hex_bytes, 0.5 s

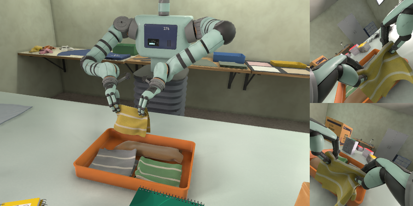R -139 332 756, 38 87 -31, -17 -27 -95, 0, tips 17 37 102, 18 50 105, 4 46 105. L -39 333 731, -24 95 -20, 31 26 91, 0, tips 13 -36 102, 18 -48 105, 5 -45 104. Base. Camera 470, 1 37 93, 100 -3 0

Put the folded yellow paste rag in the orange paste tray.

737A3794B7A97FB7BAFFF8008008008008008008008008007925D19758797F6810FFF800800800800800800800800800800800800
